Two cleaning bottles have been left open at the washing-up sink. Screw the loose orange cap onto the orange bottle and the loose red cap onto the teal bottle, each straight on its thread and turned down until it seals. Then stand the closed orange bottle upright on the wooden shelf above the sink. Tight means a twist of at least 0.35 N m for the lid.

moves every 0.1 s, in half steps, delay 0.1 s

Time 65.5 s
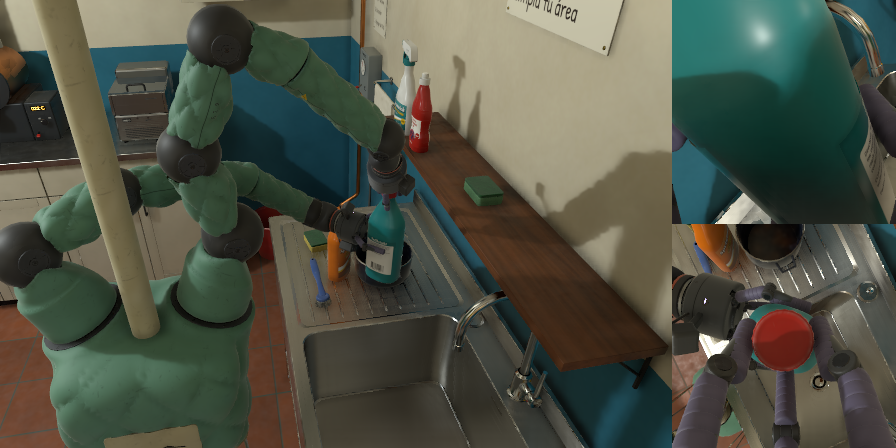C534 R534650507513582555594472521041e459548448 L540684510585501447447499415095e430633499

hold
hold
L495492495500500498510
L495492497
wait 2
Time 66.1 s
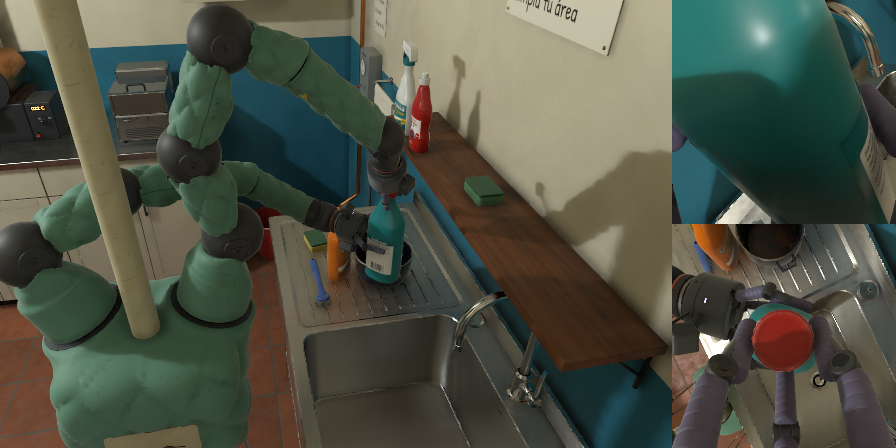C534 R534650507513583555594472521040e459548448 L540684510585501447447499415095e430633499

hold
R502492498
R507490491
R518490483
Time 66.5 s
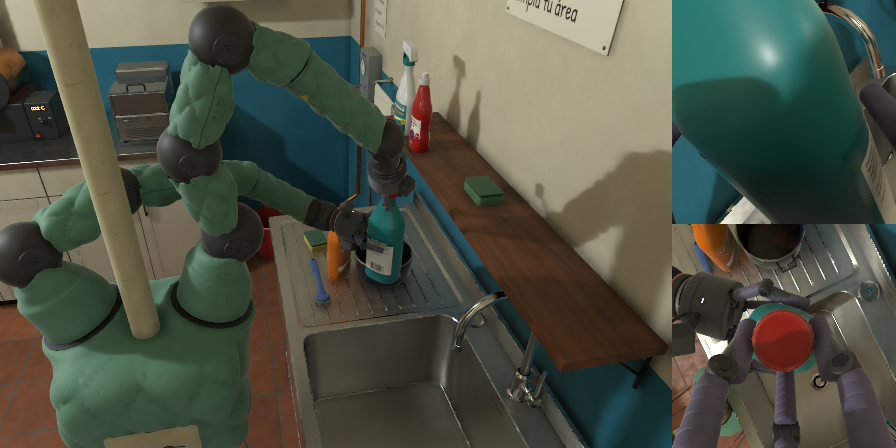C534 R534651508512583555594472521040e460548448 L540683510585500447447500415102e430633499

R538488470
R557488459502500498500
R573482447502502498500
R582474438502504498500
